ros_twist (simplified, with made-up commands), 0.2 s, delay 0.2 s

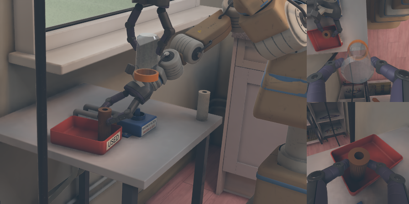R 478 219 71, 35 77 -53, 91 -41 0, 29, tips 0 -22 145, 0 24 146. L 339 257 297, 0 0 -100, -100 0 0, 46, tips 0 31 145, 0 -31 146. Base. Camera -257 1225 585, 48 -81 -35, -85 -53 6

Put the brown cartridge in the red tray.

right_twist: {linear: {x: -0.007, y: -0.017, z: 0.057}, angular: {x: 0.00, y: 0.00, z: 0.00}}
right_gripper: {position: 0.065}
right_thumb: {thumb_x: 0.000, thumb_y: -0.095, thumb_z: 0.006}
right_index: {index_x: 0.000, index_y: 0.087, index_z: 0.001}
left_twist: {linear: {x: 0.000, y: 0.000, z: 0.000}, angular: {x: 0.00, y: 0.00, z: 0.00}}
left_gripper: {position: 0.031}
left_thumb: {thumb_x: 0.000, thumb_y: 0.000, thumb_z: 0.000}
left_index: {index_x: 0.000, index_y: 0.000, index_z: 0.000}
cmd_vel: {linear: {x: 0.000, y: 0.000}, angular: {z: 0.00}}
